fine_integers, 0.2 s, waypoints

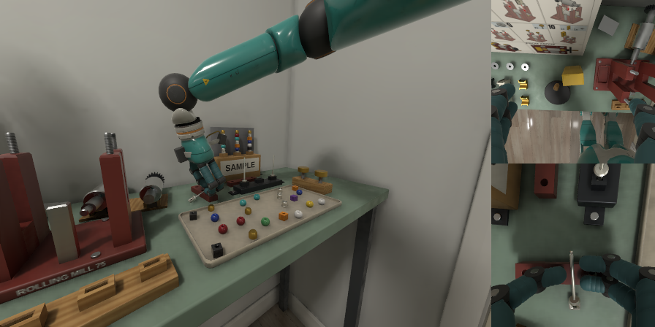R 560 -203 799, 14 -28 -95, -98 -16 -10, 13, tips 0 -16 129, 12 14 131, -12 14 130. L 509 225 1079, 0 0 -100, 0 -100 0, 126, tips 0 75 145, 12 -74 147, -12 -74 147. Base. Head -34 10. Camera 170 -52 944, 81 -55 -18, -56 -83 0
56047,-20349,79887,22588,-19499,4431,1264,0,-1550,12930,1151,1433,13055,-1151,1415,13009,50913,22527,107919,31413,2,2,12610,0,7514,14544,1152,-7404,14655,-1151,-7404,14655,0,0,0,-5987,1829

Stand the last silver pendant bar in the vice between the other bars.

56038,-20521,79890,22191,-19278,4303,1330,0,-1470,12928,1152,1428,13036,-1152,1540,13088,50916,22526,107921,31413,2,2,12610,0,7514,14544,1151,-7404,14655,-1152,-7404,14655,0,0,0,-5979,1830
